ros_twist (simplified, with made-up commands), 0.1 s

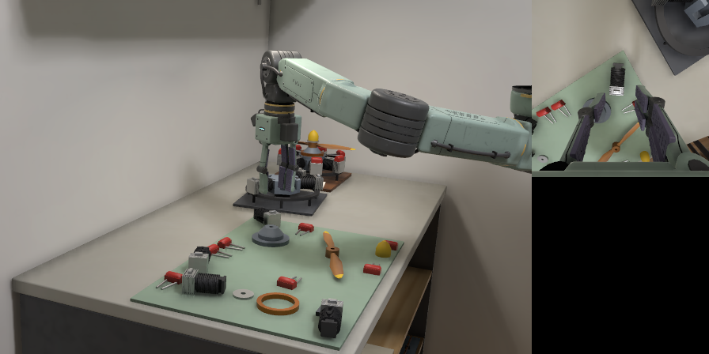R 734 50 102, 0 -1 -100, -51 -86 1, 48. Base. Camera 260 1296 442, 36 -90 -24, -92 -38 5

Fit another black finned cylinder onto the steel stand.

twist: {linear: {x: -0.007, y: 0.021, z: -0.064}, angular: {x: -0.02, y: 0.00, z: -0.10}}
gripper: {position: 0.048}
cmd_vel: {linear: {x: 0.000, y: 0.000}, angular: {z: 0.00}}
